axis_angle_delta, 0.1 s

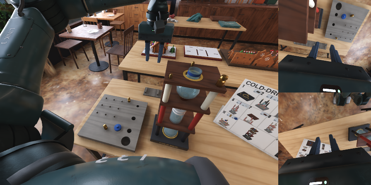R 327 -359 1101, -1 1 -100, -21 98 1, 30. L 497 174 1142, 0 0 -100, -19 98 0, 36. Base. Head 27 45. Camera 102 37 1359, 63 32 -70, 45 -89 0

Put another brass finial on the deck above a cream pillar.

right position: 0.0 0.0 0.0
left position: 1.1 4.0 -3.3; rotation: 0.98 -0.09 -0.20 0.2
base: 0.0 0.0 0.0
